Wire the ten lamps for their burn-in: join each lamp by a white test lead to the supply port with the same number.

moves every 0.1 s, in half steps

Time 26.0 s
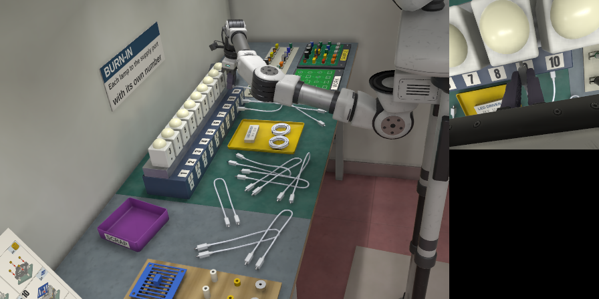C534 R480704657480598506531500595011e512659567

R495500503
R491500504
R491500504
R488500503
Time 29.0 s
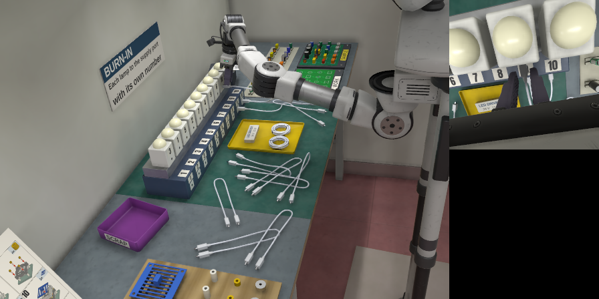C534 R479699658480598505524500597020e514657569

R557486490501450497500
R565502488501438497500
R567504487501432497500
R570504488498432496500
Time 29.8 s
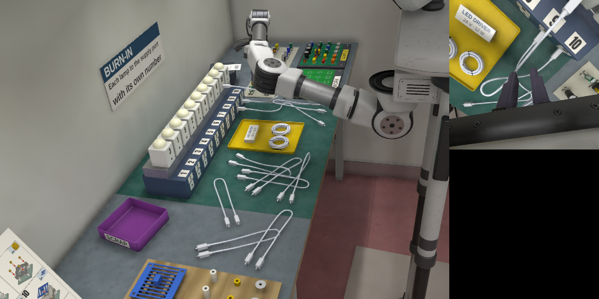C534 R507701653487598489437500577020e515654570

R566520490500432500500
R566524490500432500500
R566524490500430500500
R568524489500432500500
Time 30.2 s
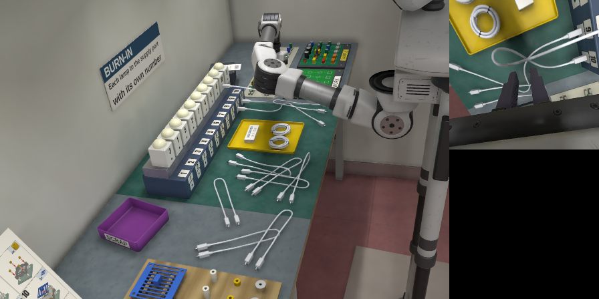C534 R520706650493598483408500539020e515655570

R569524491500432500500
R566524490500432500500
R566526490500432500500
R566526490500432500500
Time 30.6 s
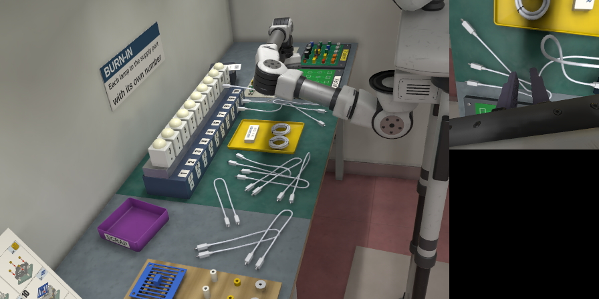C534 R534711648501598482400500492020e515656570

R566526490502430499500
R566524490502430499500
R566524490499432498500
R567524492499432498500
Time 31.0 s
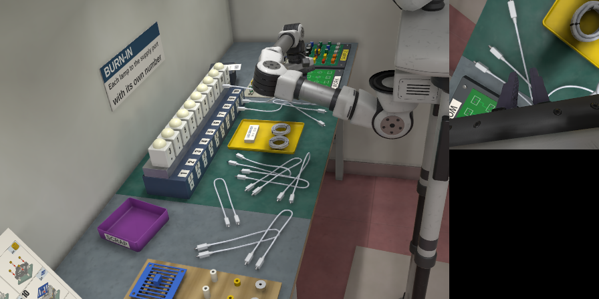C534 R548716646510598485416500446020e514656569

R566526490500432500500
R566526490500432500500e497502495
R564524489500434500500
R552518492500446500500
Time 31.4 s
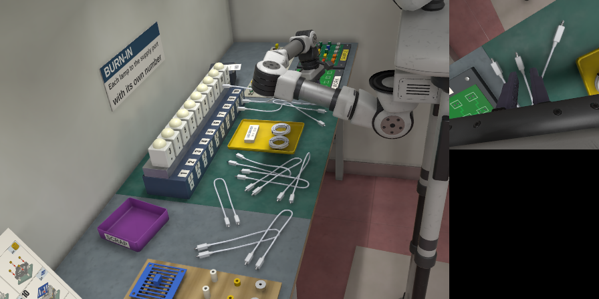C534 R561721644515598491449500414020e514656568

R538512495500460500500
R521508498499478498500
R506504499
hold
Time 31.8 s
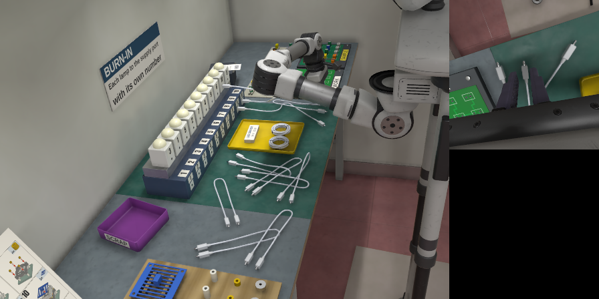C534 R565722643517598493461500408020e514655568

hold
R496520502500506500500
R492540506500510500500
R490548507500512500500
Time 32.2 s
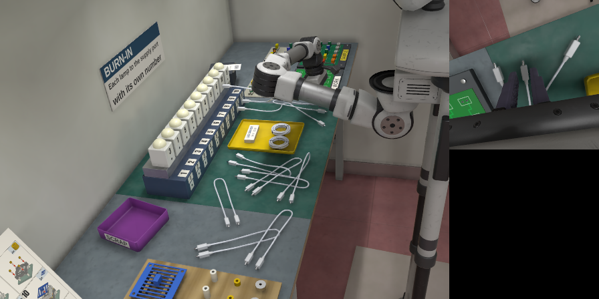C534 R564727644516598492457500410020e514657569

R492542506501510502500
R496536502
R498528501
R500516500
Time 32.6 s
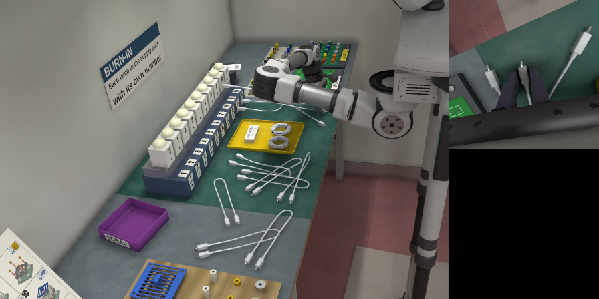C534 R563734645516598492454500411020e513661570

R500506500
hold
R500502500500500500480
hold
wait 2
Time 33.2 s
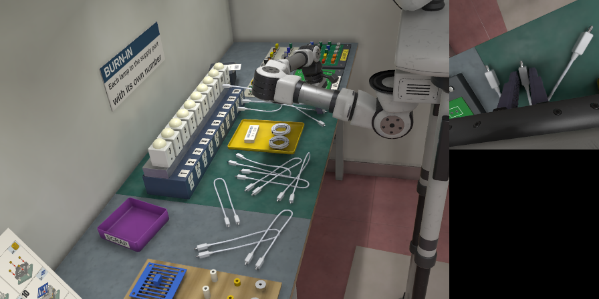C534 R563734645515598492454500411011e513661570

hold
hold
hold
hold
R492472497500508500500
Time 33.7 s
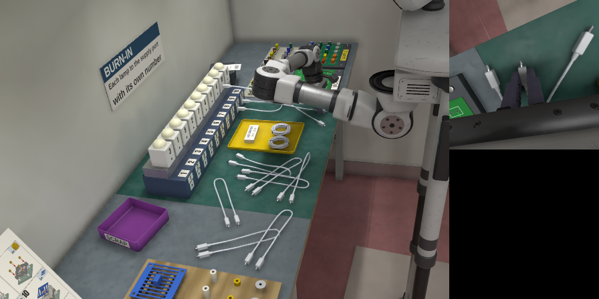C534 R563734645516598492454500411011e513661570

R481444498500518500500
R463422498500534500500
R447422497500548500500
R433426495499558498500
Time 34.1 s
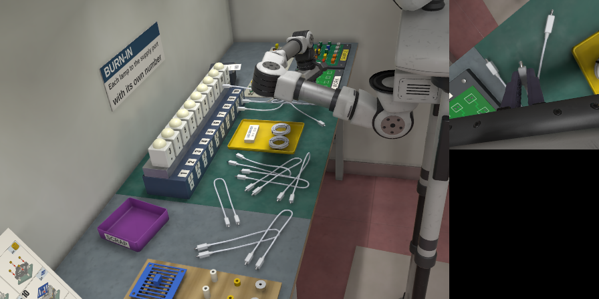C534 R555719644513598488432500427011e513656568

R424432495499564498500
R422440496500568500500
R424446499501570502500
R429456506501568502500
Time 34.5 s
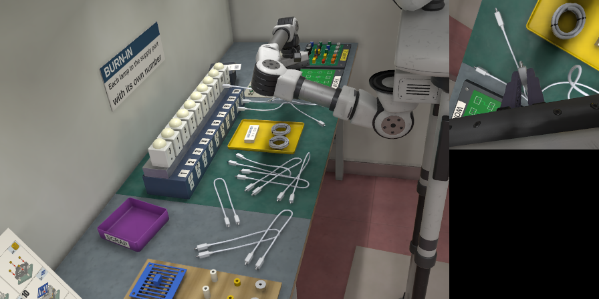C534 R539707644506598484406501467011e513654565

R434462510500568500500
R437470513498570501500
R441474516500570500500
R443480519500568500500
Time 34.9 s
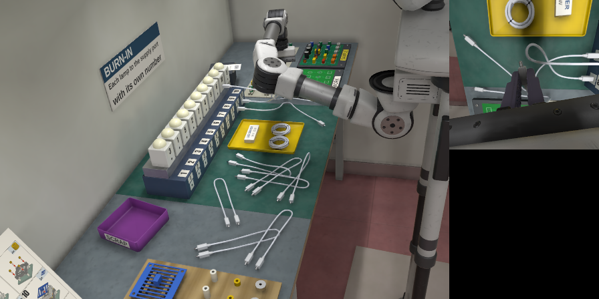C534 R526701647498598482401501515011e514653568

R443482521500568500500
R445486520501570502500
R446488522501570502500
R448492525500568500500
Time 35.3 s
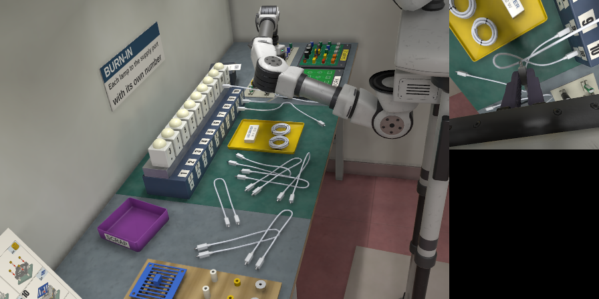C534 R515698651490598485420501559011e515653570

R450496529500568500500
R451500531502570499500
R451502531500570500500
R452504534500568500500
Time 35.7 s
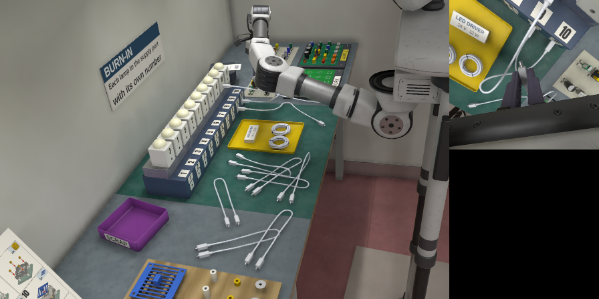C534 R505698657485599492457501590011e516655573

R453508536500568500500
R454508538503568501500
R453510536503568501500
R453512536502566499500
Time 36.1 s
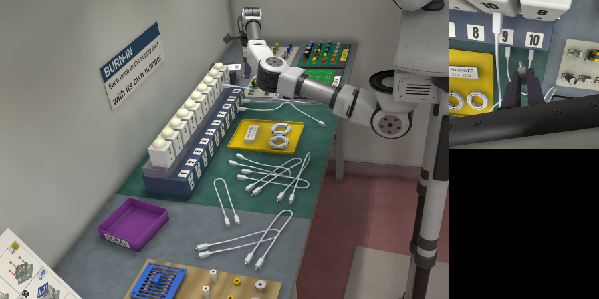C534 R495700665484599500503500600011e517657576

R450516535499560498500
R448518530499544494500
R451520524498526492500
R469516513
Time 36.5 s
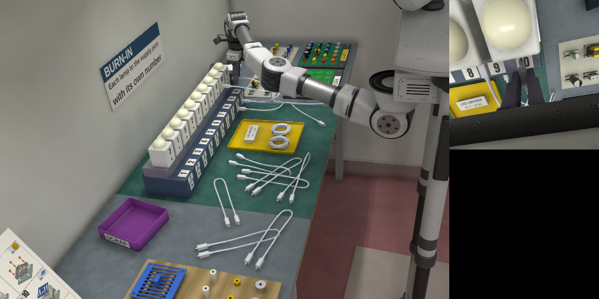C534 R485704671489599503530500595011e520661584

R487506506
R498500501500500500500
hold
hold
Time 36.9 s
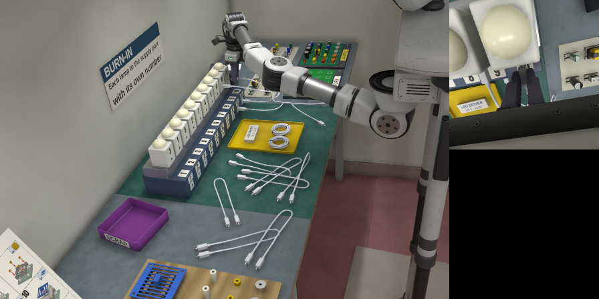C534 R485705671489599503530500595011e521661586

R500502500502500508500
R500502500505500515500
R497502499504500513500
R494500501
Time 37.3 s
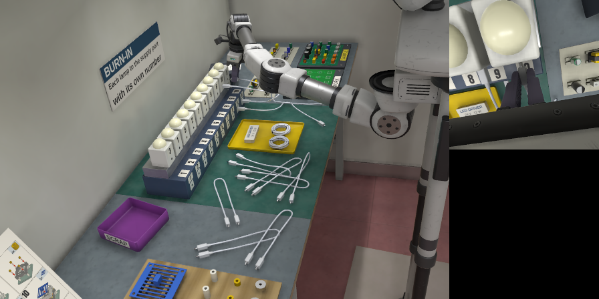C534 R484705671482598506530500595011e519661582

R492500502
R491500504
R488500503
R485500505
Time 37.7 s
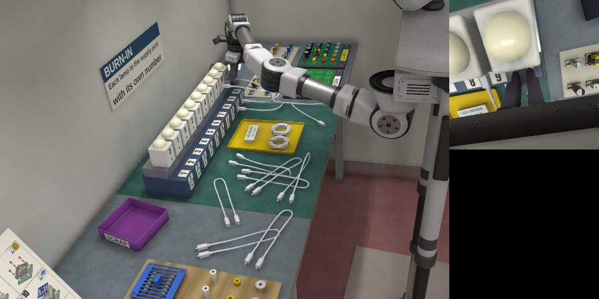C534 R483705672482598505531500595011e520661583

R483500506
R478500506
R478500506
R477500507
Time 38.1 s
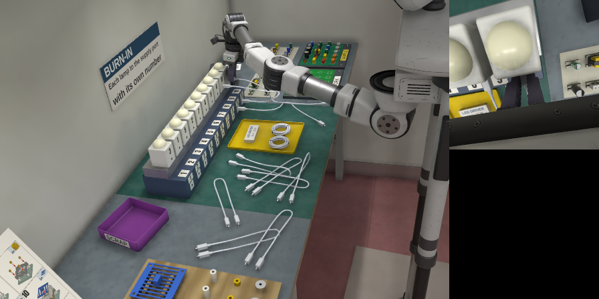C534 R481705672484599504530501595011e522661586

hold
hold
R490502503
R496502500
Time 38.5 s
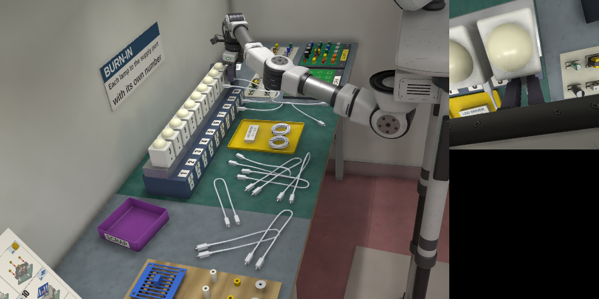C534 R481705672483598505530501595011e522661586

R498502501
R500500500
hold
hold
R500500500500500500510
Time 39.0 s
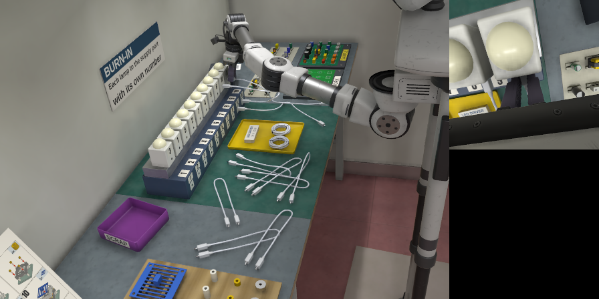C534 R481705672482598505530500595011e521661585

R500500500500500500509
hold
hold
R502496499
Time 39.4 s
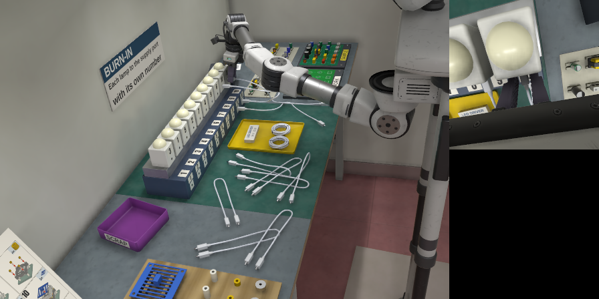C534 R481705672482598505530500595020e521661585

R510478497500496500500
R522460494500486500500
R538464490500466500500
R553484490499448498500
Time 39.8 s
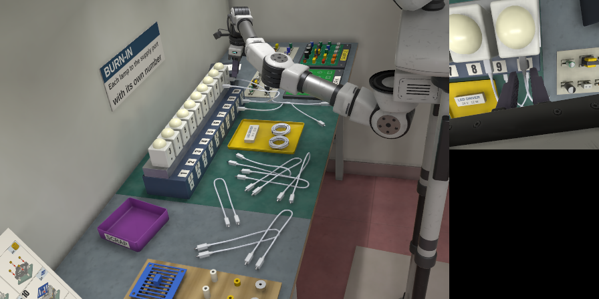C534 R487699671481598503514500599020e521658584

R563498487499438498500
R567504487499434498500
R565504488501432497500
R565506488501432497500
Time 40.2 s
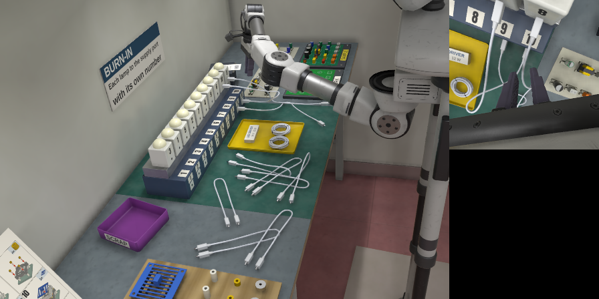C534 R500699668483598494468500595020e521656583

R565510488499432498500
R564512489498432501500
R563514492498432501500e508492507
R562518490498430501500e507490505
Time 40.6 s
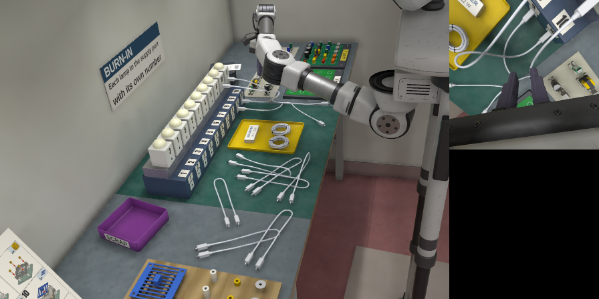C534 R513701666487598486428501569020e522655585

R562520490498430501500
R562522490496432502500
R560522491496432502500
R563522492496432502500
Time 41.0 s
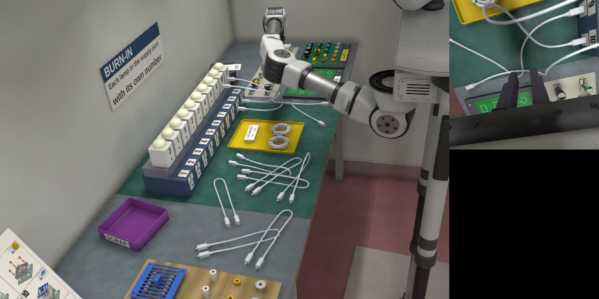C534 R526706664494598479404500527020e523656586

R562522490496432500500e504498505
R562522490496432500500e505488502
R560522491496432500500e502492499
R561522492497432499500e497496495
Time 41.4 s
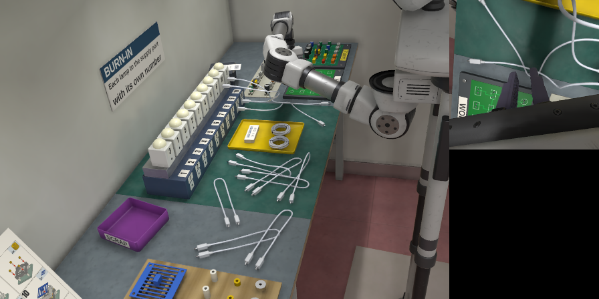C534 R539710662505597476402500480020e524655587

R561524492496432497500e493504490
R560522491496430497500
R562524490496430497500
R563524492496432497500e486514485
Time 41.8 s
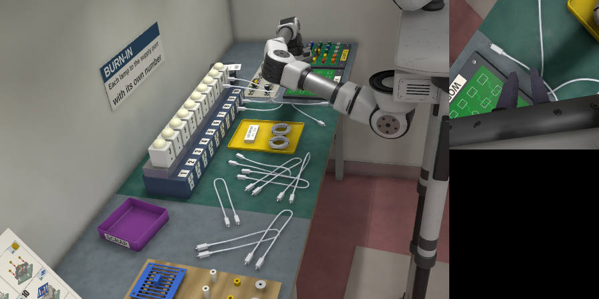C534 R553716660519596480427500432020e522656584

R561524492496432497500e484514481
R561522492498432496500e485508478
R560520491498432496500
R558520492498436496500
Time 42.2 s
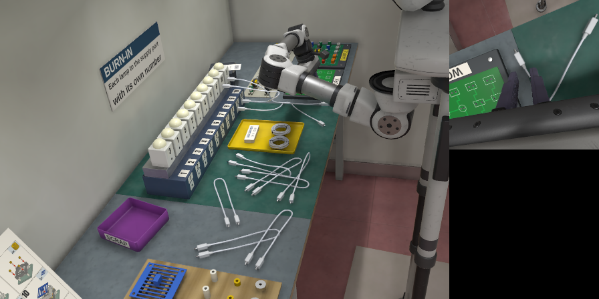C534 R564720658528595488461500408020e519657580

R546518493498446496500
R533514495499460498500
R519508497499478498500
hold
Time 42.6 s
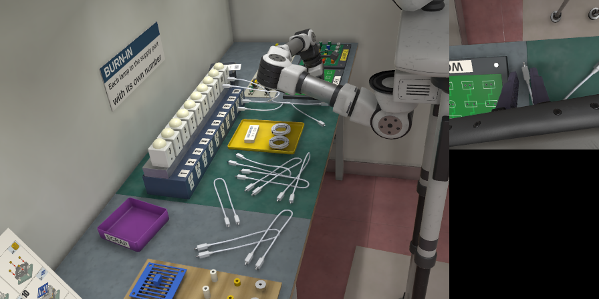C534 R570722657531595495485500401020e518655577

hold
hold
R496512500
R492524502
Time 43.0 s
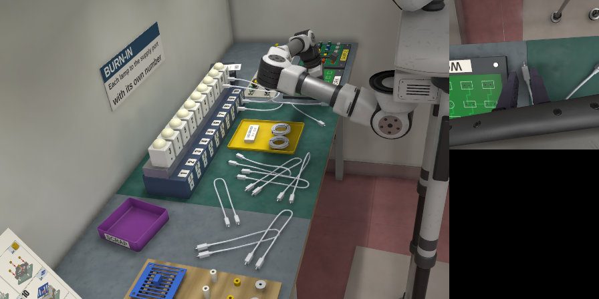C534 R570724657531595495484500401020e518655577

R492528502
R496522502
R500514500
hold
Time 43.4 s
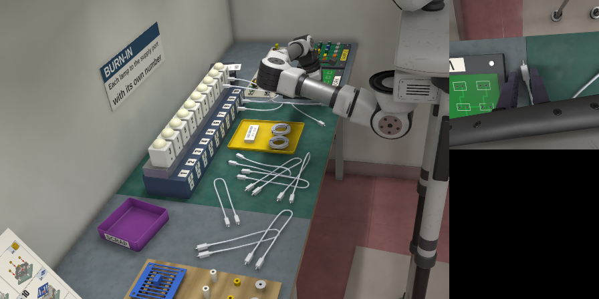C534 R569728658531595495484500401020e518658578

hold
hold
R500514500
R500528500
R500532500
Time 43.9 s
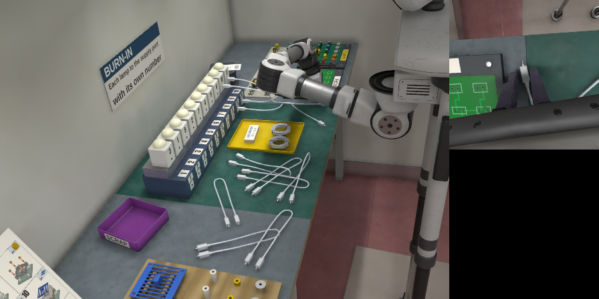C534 R569731658531595495484500401020e517659578

R500528500
R499516498
R500506500
hold
R500500500500500500480
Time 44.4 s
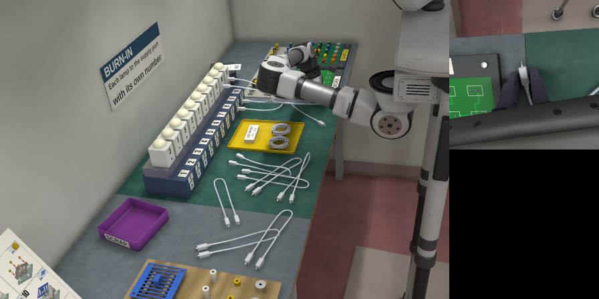C534 R569734658531595495484500401020e517661578

hold
hold
hold
hold
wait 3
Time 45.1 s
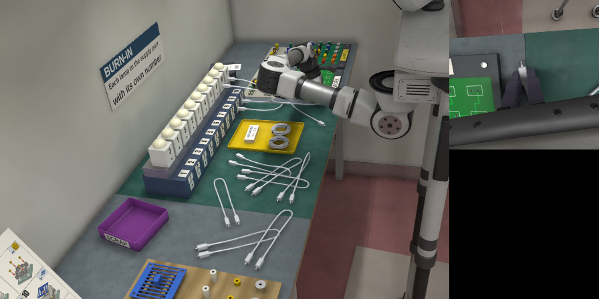C534 R569734657531595495484500401011e517661578

R493472495500510500500
R487446486500522500500
R476436474500538500500
R468446462500550500500
